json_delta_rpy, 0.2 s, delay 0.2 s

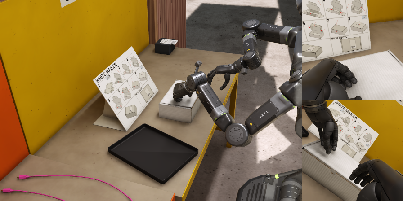R 429 -38 934, 33 7 -94, 94 7 34, 49, tips 15 15 124, 21 79 126, 4 78 126, -13 79 122, -27 81 109. L 555 74 916, -7 -57 -82, -100 -1 9, 26, tips 15 -26 125, 21 -67 126, 4 -67 125, -13 -66 121, -28 -70 109. Base. Camera 93 1512 1810, 35 -78 -52, -92 -39 -5

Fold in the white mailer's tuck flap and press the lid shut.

{"right": {"position": {"x": -2.4, "y": -7.8, "z": 4.1}, "rotation": {"roll": 0.2, "pitch": 0.3, "yaw": 0.5}}, "left": {"position": {"x": -0.5, "y": -0.2, "z": -2.0}, "ring": {"ring_x": -0.4, "ring_y": -1.6, "ring_z": 0.2}}}
